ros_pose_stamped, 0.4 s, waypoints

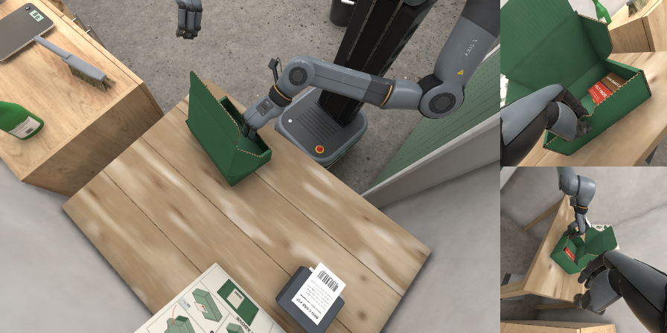R 532 -274 203, 43 -3 -90, 26 96 9, 20, tips 17 28 123, 25 65 124, 6 65 125, -14 65 121. L 552 34 62, 14 -1 -99, -99 10 -14, 0, tips 17 -38 123, 24 -52 125, 6 -52 124, -13 -52 121. Base. Camera 783 318 754, -20 -27 -94, -76 65 -2
right_pose: {position: {x: 0.5317, y: -0.2739, z: 0.2026}, orientation: {x: 0.137, y: 0.966, z: 0.017, w: 0.219}}
right_gripper: {position: 0.0204}
right_thumb: {thumb_x: 0.0171, thumb_y: 0.0283, thumb_z: 0.1234}
right_index: {index_x: 0.0252, index_y: 0.0652, index_z: 0.1244}
right_middle: {middle_x: 0.0056, middle_y: 0.0652, middle_z: 0.1247}
right_ring: {ring_x: -0.0142, ring_y: 0.0654, ring_z: 0.1207}
left_pose: {position: {x: 0.5522, y: 0.0342, z: 0.0623}, orientation: {x: -0.670, y: 0.739, z: -0.052, w: 0.050}}
left_gripper: {position: 0.0000}
left_thumb: {thumb_x: 0.0166, thumb_y: -0.0384, thumb_z: 0.1234}
left_index: {index_x: 0.0239, index_y: -0.0520, index_z: 0.1247}
left_middle: {middle_x: 0.0056, middle_y: -0.0523, middle_z: 0.1243}
left_ring: {ring_x: -0.0130, ring_y: -0.0524, ring_z: 0.1210}
base: {forward: 0.0000, left: 0.0000, turn_left: 0.000}

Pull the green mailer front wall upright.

right_pose: {position: {x: 0.5318, y: -0.2740, z: 0.2024}, orientation: {x: 0.137, y: 0.966, z: 0.017, w: 0.219}}
right_gripper: {position: 0.0203}
right_index: {index_x: 0.0252, index_y: 0.0653, index_z: 0.1244}
right_middle: {middle_x: 0.0056, middle_y: 0.0653, middle_z: 0.1247}
right_ring: {ring_x: -0.0147, ring_y: 0.0654, ring_z: 0.1207}
left_pose: {position: {x: 0.5292, y: 0.0256, z: 0.0622}, orientation: {x: -0.722, y: 0.688, z: -0.048, w: 0.053}}
left_thumb: {thumb_x: 0.0216, thumb_y: -0.0635, thumb_z: 0.1124}
left_index: {index_x: 0.0229, index_y: -0.0381, index_z: 0.1187}
left_middle: {middle_x: 0.0056, middle_y: -0.0461, middle_z: 0.1214}
left_ring: {ring_x: -0.0131, ring_y: -0.0481, ring_z: 0.1197}
